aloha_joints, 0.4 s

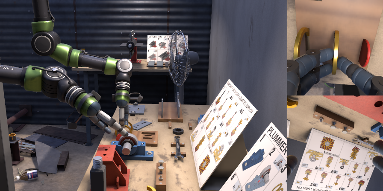R joints -10 -28 108 -63 -35 -59, 449 -200 990, 67 22 -71, -49 85 -21, 102, tips 0 -60 145, 12 59 147, -12 59 147. L joints 3 -4 81 40 -82 80, 421 167 869, 0 0 -100, 1 -100 0, 3, tips 0 10 146, 12 -10 147, -12 -10 147. Torso joints 839. Base. Camera 594 -1108 1350, -6 96 -27, 100 7 0
[0.047, -0.063, 1.413, 0.703, -1.427, 1.395, 0.02, 0.000, 0.010, 0.146, 0.012, -0.010, 0.147, -0.012, -0.010, 0.147, -0.174, -0.491, 1.880, -1.096, -0.619, -1.030, 0.81, 0.000, -0.060, 0.145, 0.012, 0.059, 0.147, -0.012, 0.059, 0.147, 0.839, 0.000, 0.000, 0.000]

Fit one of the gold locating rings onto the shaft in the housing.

[0.047, -0.068, 1.432, 0.702, -1.437, 1.404, 0.00, 0.000, 0.001, 0.142, 0.012, -0.004, 0.144, -0.012, -0.003, 0.144, -0.174, -0.492, 1.880, -1.096, -0.619, -1.030, 0.81, 0.000, -0.060, 0.146, 0.012, 0.059, 0.147, -0.012, 0.059, 0.147, 0.839, 0.000, 0.000, 0.000]
